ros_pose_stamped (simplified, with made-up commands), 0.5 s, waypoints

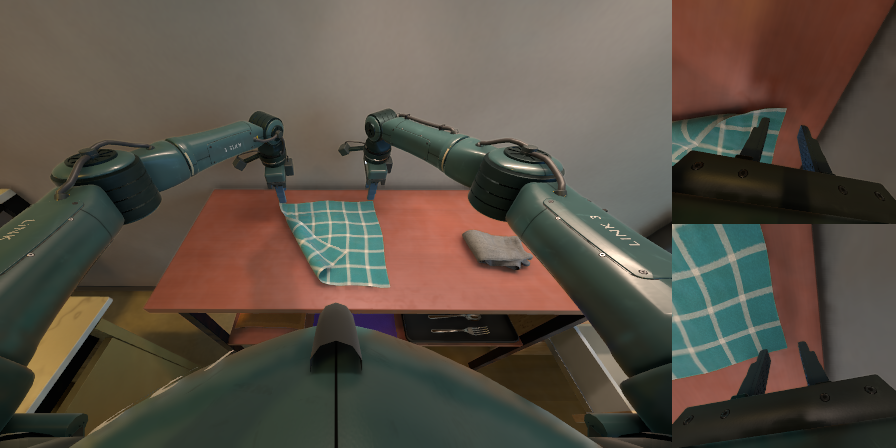R 650 -103 837, 12 0 -99, 99 3 12, 40. L 638 162 836, 12 2 -99, 98 14 12, 40. Base. Head 0 47. Camera 109 0 1267, 68 0 -73, 0 -100 0
right_pose: {position: {x: 0.6499, y: -0.1034, z: 0.8371}, orientation: {x: 0.696, y: 0.715, z: 0.044, w: 0.043}}
right_gripper: {position: 0.0399}
left_pose: {position: {x: 0.6376, y: 0.1620, z: 0.8356}, orientation: {x: 0.655, y: 0.754, z: 0.047, w: 0.040}}
left_gripper: {position: 0.0402}
base: {forward: 0.0000, left: 0.0000, turn_left: 0.000}
head: {pan: 0.000, tilt: 0.822}

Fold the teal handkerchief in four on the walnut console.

right_pose: {position: {x: 0.6446, y: -0.1076, z: 0.7959}, orientation: {x: 0.694, y: 0.719, z: 0.035, w: 0.033}}
left_pose: {position: {x: 0.6316, y: 0.1662, z: 0.7951}, orientation: {x: 0.644, y: 0.765, z: 0.024, w: 0.018}}
base: {forward: 0.0000, left: -0.0002, turn_left: 0.000}
